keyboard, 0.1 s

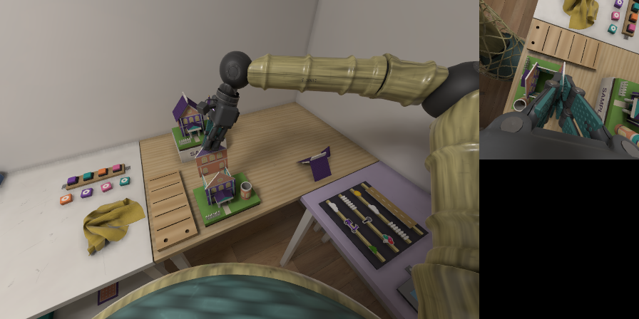R -92 375 445, -37 91 -18, -43 1 91, 2. Base. Head 5 45. Camera 620, 0 70 71, 100 0 0

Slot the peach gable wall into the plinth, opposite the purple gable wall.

> f3 x2
